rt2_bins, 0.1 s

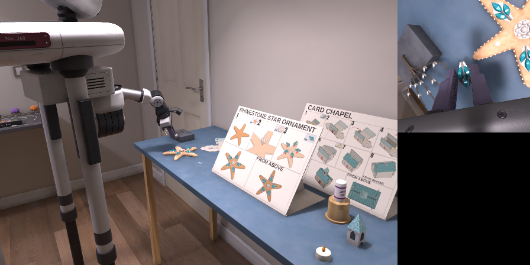R 713 284 85, 44 11 -89, -59 -71 -38, 19. Base. Camera -177 -952 555, 62 72 -30, 75 -66 -4

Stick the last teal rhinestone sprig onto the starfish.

0 129 117 127 134 134 103 254 128 128 128
